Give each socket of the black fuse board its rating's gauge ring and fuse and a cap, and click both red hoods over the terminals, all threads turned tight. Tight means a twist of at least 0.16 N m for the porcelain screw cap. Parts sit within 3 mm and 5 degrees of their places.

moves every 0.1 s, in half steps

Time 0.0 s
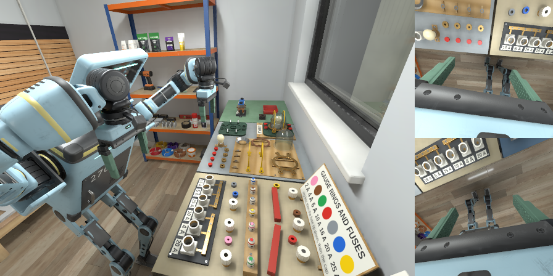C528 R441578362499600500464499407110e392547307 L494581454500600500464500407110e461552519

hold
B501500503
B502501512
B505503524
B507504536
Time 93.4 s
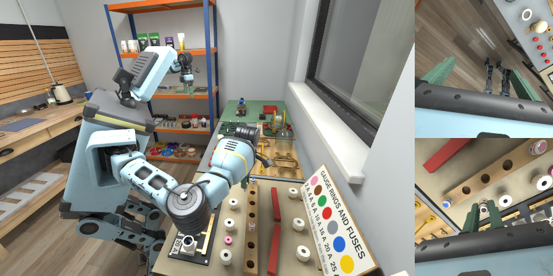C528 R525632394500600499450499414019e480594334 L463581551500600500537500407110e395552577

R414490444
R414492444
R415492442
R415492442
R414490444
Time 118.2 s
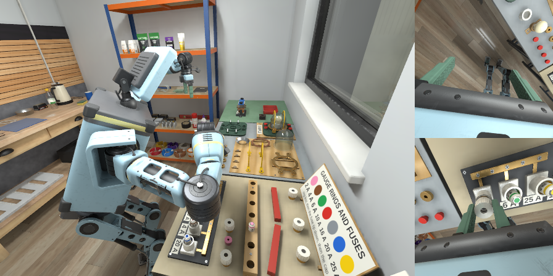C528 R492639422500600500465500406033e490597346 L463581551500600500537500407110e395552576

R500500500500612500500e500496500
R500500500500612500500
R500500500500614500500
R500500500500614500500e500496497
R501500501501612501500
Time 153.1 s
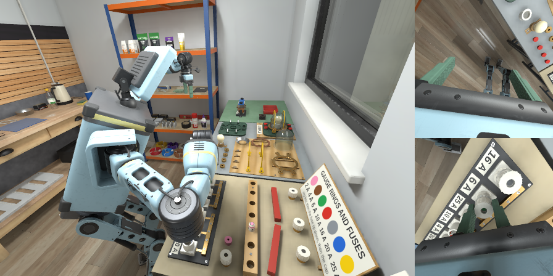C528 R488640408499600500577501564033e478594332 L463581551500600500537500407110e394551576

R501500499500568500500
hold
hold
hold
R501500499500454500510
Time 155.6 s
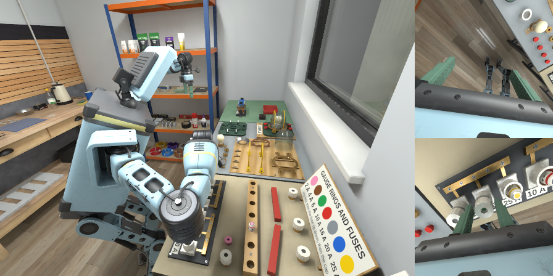C528 R489640407499600500469500405042e478595332 L463581551500600500537500407110e395552576

R500500500500388500500e500498500
R500500500500388500500
R500500500500402500460
R500500500500480500460
R500500500500564500463
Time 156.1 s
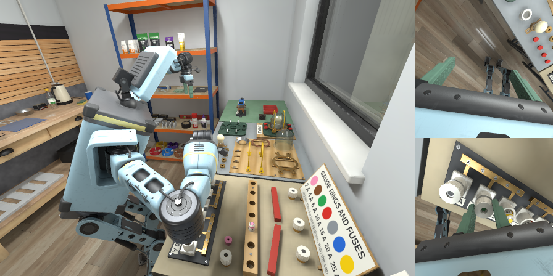C528 R489640407499600500544500410032e478596332 L463581551500600500537500407110e394552576

R500500500500604500500e500494500
R500500500500612500500
R500500500500614500500
R500500500500614500500
R500500500500614500500
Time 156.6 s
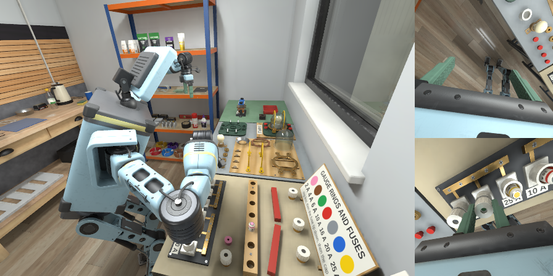C528 R489640407499600500447499415032e478595331 L463581551500600500537500407110e395552576

R500500500500614500500e500494500
R500500500500612500500
R500500500500612500500
R500500500500614500500
R501500501500612500500
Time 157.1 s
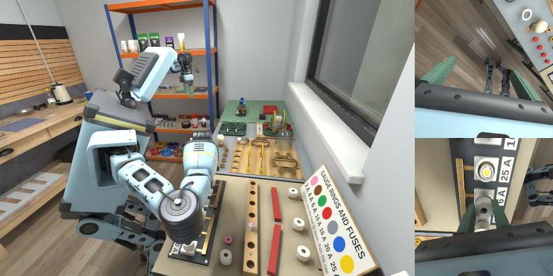C528 R489640407499600500400499493032e478595331 L463581551500600500537500407110e395552576

R501500501500612500500e500494500
R501500501500614500500
R501500501500614500500
R501500501500612500500
R501500501500612500500
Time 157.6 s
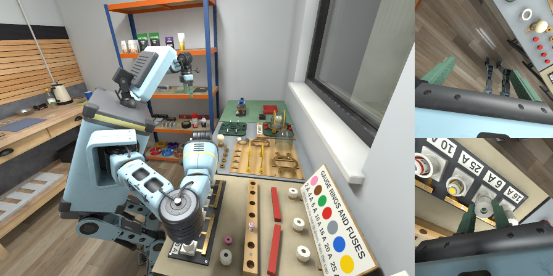C528 R488641407499600500453500588032e478595331 L463581551500600500537500407110e395551576

R503500500500614500500
R503500500500614500500e499494496
R503500500500614500500
R500500500500618500500
R500500500500618500500
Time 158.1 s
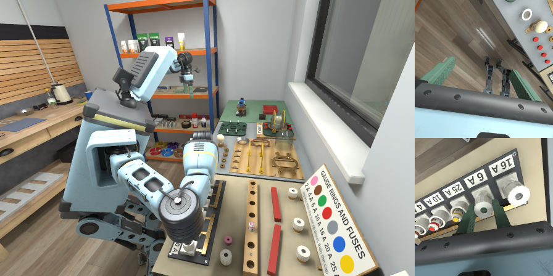C528 R489641407500600500542501591033e478595331 L463581551500600500537500407110e394552576

R500500500500616500500
R500500500500610500500e500494500
R501500501500572500500
hold
hold
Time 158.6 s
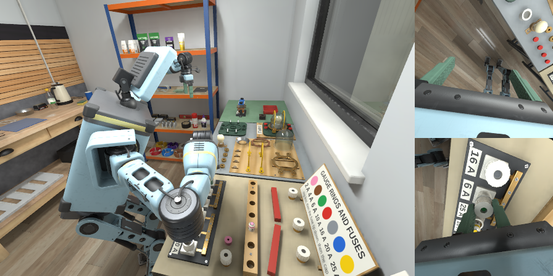C528 R489641407499600499595501531033e478594331 L463581551500600500537500407110e395552576

hold
R500500500500504500511
hold
R500500500
hold
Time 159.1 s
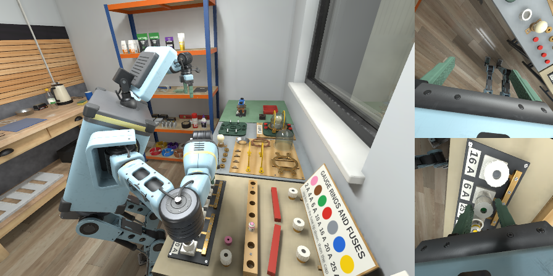C528 R489641407499600499595501530044e478594331 L463581551500600500537500407110e395552576

hold
hold
R500484500
R501468499500498500503
R503456489500492500500
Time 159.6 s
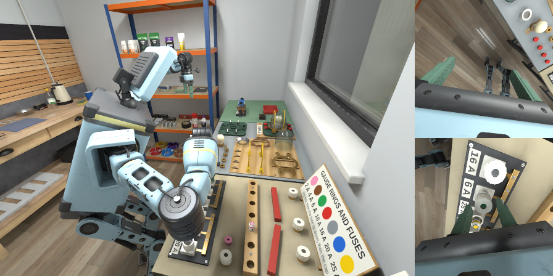C528 R489636407500600499595501531047e479593332 L463581551500600500537500407110e395552576

R505454476500480500500
R508468456500452500500
R512484442500426500500
R512496440500414500500
R512502442500410500500
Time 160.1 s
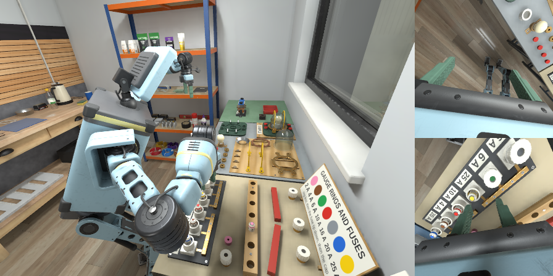C528 R491630394499600500563500577047e469591323 L463581551500600500537500407110e395552576

R513506447500408500500
R511506448500408500500
R510504447500408500500
R512504445499408499500
R513506447499408499500
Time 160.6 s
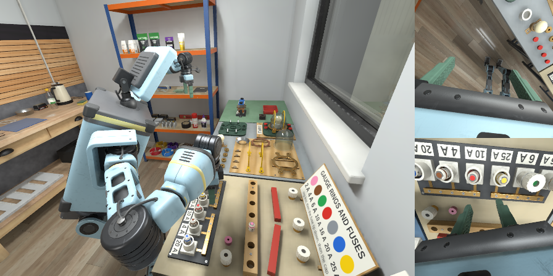C528 R494632381499600500492500600047e456590315 L463581551500600500537500407110e395552576

R511506448500408500500
R511504448500408500500
R511504448500408500500e464498485
R512506445500408500500e465502486
R512506445500406500500
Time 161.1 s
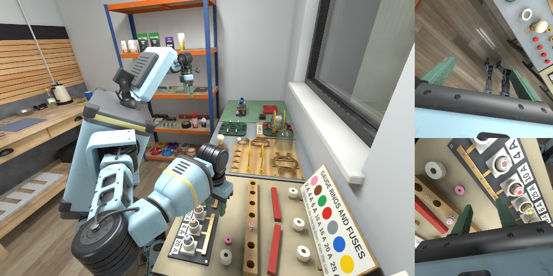C528 R498633365499600500415499553047e445588311 L463581551500600500537500407110e395552576

R512504445500406500500
R512506445499406499500
R512504445499404499500
R512506445500404500500e473504492
R512506445500404500500
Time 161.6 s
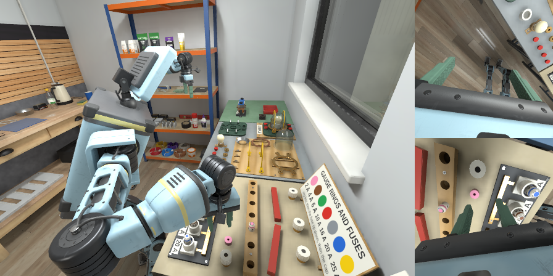C528 R501635351499600500405499469047e437587308 L463581551500600500537500407110e394552576

R513508444500406500500
R512518442499408501500
R512528442499414501500
R508532459499440499500
R503530477499470499500
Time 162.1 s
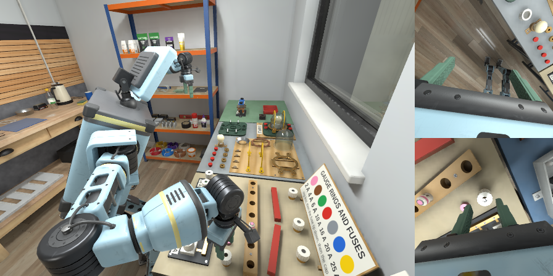C528 R504641337499600500447499415047e433586308 L463581551500600500537500407110e394552576

R502518493500488500500
R501506499
hold
hold
R500512500e499510499
R500524500e500506500
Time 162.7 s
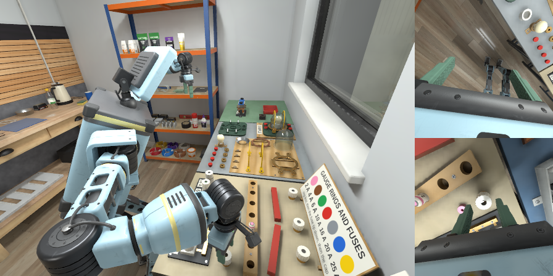C528 R504643337499600500450499413047e433587307 L463581551500600500537500407110e394551576

R501528501e500500500
R499528501500502500500
R500520500
R500516500
R500508500
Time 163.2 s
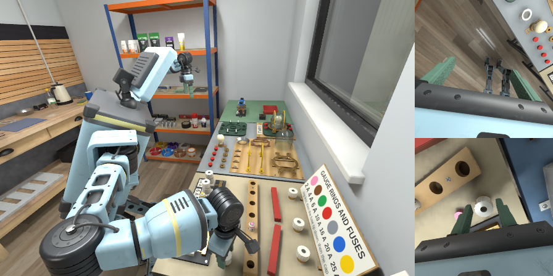C528 R504650337499600500449500414047e433587308 L463581551500600500537500407110e395552576

hold
hold
R500500500500500500460
R500500500500500500460
R500500500500500500461
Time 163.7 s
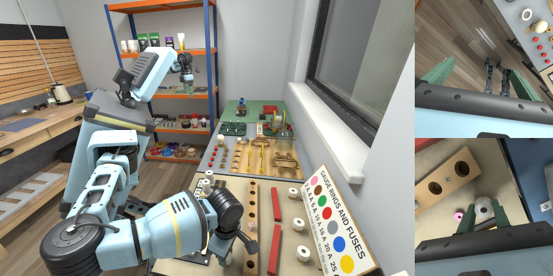C528 R504650337499600500449500414033e433587308 L463581551500600500537500407110e395552576

hold
hold
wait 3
R500486500
R498470504500496500500
R491454525500486500500
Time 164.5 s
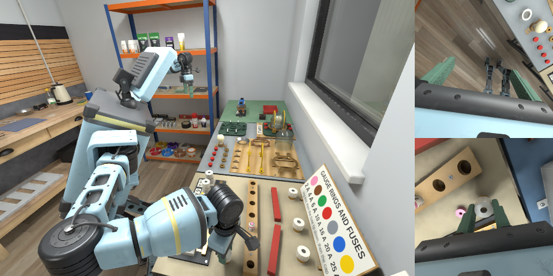C528 R503646338499600500451500413033e433587308 L463581551500600500537500407110e395552576

R483444549500474500500
R477448571500458500500
R472460587500444500500e527512505
R470468591500436500500
R469470592500432500500
